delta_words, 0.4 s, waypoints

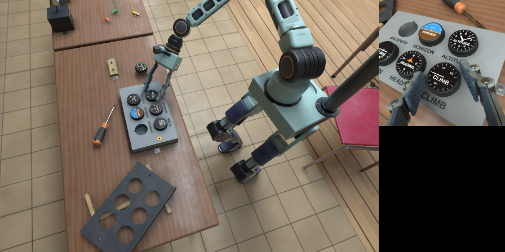R -109 802 574, -42 66 -62, -83 0 55, 62. Base. Camera 874, 5 89 46, 100 -6 0

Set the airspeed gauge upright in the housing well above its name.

R left 1 up 15 away 2 cw 1
